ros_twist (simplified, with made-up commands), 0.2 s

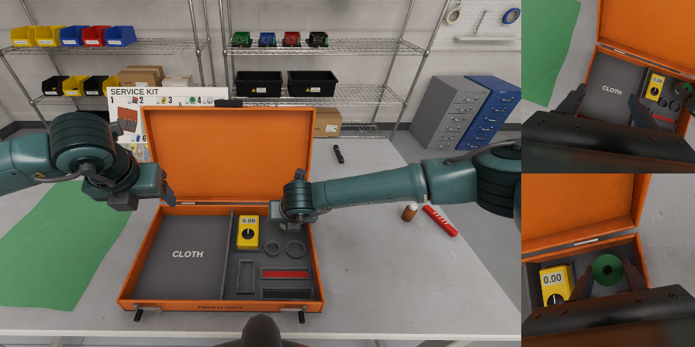R 532 -74 46, 47 0 -88, 0 -100 0, 49. L 443 224 212, 40 3 -92, 8 -100 0, 76. Base. Head 0 40. Camera 114 0 563, 77 0 -64, 0 -100 0

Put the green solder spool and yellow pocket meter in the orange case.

right_twist: {linear: {x: 0.001, y: -0.002, z: -0.051}, angular: {x: 0.00, y: 0.00, z: 0.00}}
right_gripper: {position: 0.045}
left_twist: {linear: {x: 0.000, y: 0.000, z: 0.000}, angular: {x: 0.00, y: 0.00, z: 0.00}}
left_gripper: {position: 0.076}
cmd_vel: {linear: {x: 0.000, y: 0.000}, angular: {z: 0.00}}
head: {pan: 0.00, tilt: 0.00}
